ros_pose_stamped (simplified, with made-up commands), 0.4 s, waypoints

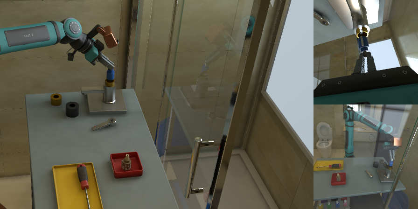R 602 419 1038, 73 12 -67, -17 98 -1, 9. Base. Camera 644 -1308 2104, 7 81 -58, 99 -2 11
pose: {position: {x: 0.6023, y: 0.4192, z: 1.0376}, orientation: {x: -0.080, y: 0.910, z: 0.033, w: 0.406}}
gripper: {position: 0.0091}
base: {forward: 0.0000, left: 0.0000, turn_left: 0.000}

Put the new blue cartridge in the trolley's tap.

pose: {position: {x: 0.6023, y: 0.4192, z: 1.0316}, orientation: {x: -0.079, y: 0.909, z: 0.035, w: 0.407}}
gripper: {position: 0.0001}
base: {forward: -0.0007, left: 0.0004, turn_left: 0.000}
